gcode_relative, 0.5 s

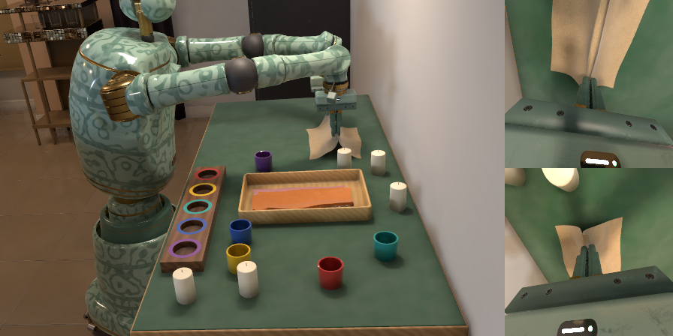R 678 -89 871, 0 -1 -100, -100 -4 1, 2. L 670 82 873, 1 0 -100, -100 -2 -1, 2. Base. Camera 577 -1522 1467, -10 89 -44, 99 7 -8

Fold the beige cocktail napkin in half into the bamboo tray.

T1 G91 G1 X-15.9 Y9.7 Z36.0 A0.0 B0.3 C-4.6 S2.1
T2 G91 G1 X-1.8 Y8.6 Z35.9 A-0.1 B0.0 C-4.5 S2.1
